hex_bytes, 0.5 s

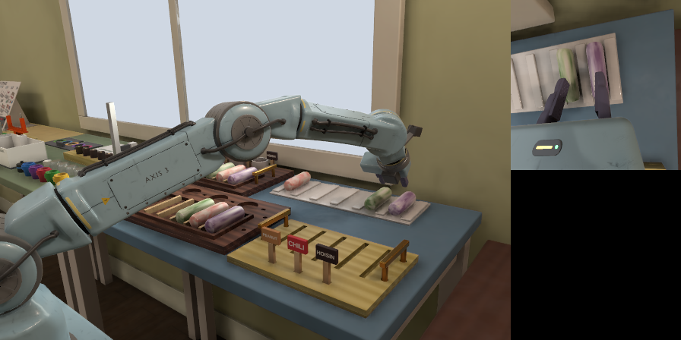R 333 331 944, 42 74 52, 79 -1 -61, 42. Base. Camera 415, -1 29 96, 100 5 0

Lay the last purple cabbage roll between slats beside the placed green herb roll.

8178C19027F781E7FA6B1800800800
